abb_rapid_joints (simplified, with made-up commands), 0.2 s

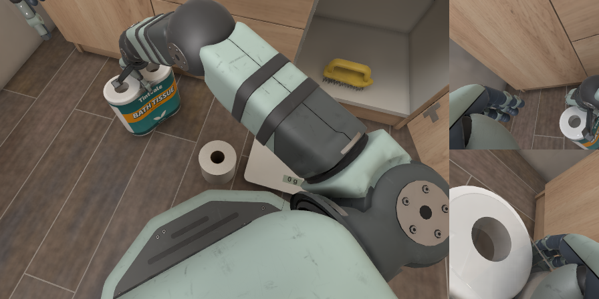R joints 106 -16 3 56 2 -17 -2, 663 -38 184, -6 -9 -99, 95 29 -8, 81, tips 13 -14 101, 17 95 100, 3 94 103, -11 94 100. L joints 156 11 46 91 43 -33 -3, 524 52 523, -8 -16 -98, -100 3 7, 81, tips 13 10 103, 18 -89 104, 3 -89 105, -11 -90 102. Torso joints 53. Camera 106 -28 764, 37 -20 -91, -47 -88 0
T_ROB_R: MoveAbsJ [106.4,-16.5,3.5,56.0,2.0,-17.2,-2.3], v10, fine, tool0;
T_ROB_R: g_MoveTo 80.6;
T_ROB_R: Set_thumb [13.1,-14.0,100.9];
T_ROB_R: Set_index [17.3,94.6,100.3];
T_ROB_R: Set_middle [3.0,93.7,103.2];
T_ROB_R: Set_ring [-10.7,93.6,100.3];
T_ROB_L: MoveAbsJ [155.6,11.4,46.1,90.7,43.3,-32.8,-3.3], v10, fine, tool0;
T_ROB_L: g_MoveTo 80.6;
T_ROB_L: Set_thumb [12.6,10.3,103.3];
T_ROB_L: Set_index [17.8,-89.0,104.3];
T_ROB_L: Set_middle [3.4,-89.5,105.3];
T_ROB_L: Set_ring [-10.6,-90.1,102.1];
Set_torso [53.3];

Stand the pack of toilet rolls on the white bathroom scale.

T_ROB_R: MoveAbsJ [106.3,-16.5,3.5,56.2,2.0,-17.0,-2.3], v20, fine, tool0;
T_ROB_R: g_MoveTo 79.9;
T_ROB_R: Set_thumb [12.0,2.8,104.8];
T_ROB_R: Set_index [17.3,85.0,104.0];
T_ROB_R: Set_middle [4.1,83.2,105.9];
T_ROB_R: Set_ring [-9.7,88.1,101.9];
